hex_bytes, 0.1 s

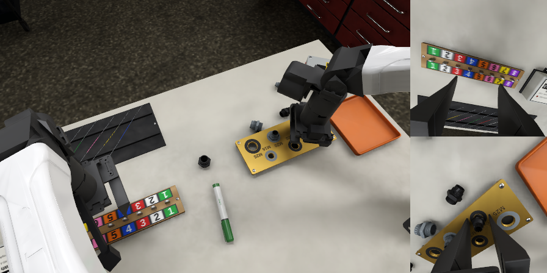R 237 577 346, 0 100 0, 99 0 -13, 36. L -205 497 80, -5 100 -2, -88 -5 -47, 75. Camera 612, -2 88 47, 100 3 0

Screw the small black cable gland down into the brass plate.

8007FF800800800800A2D800801800800800800000
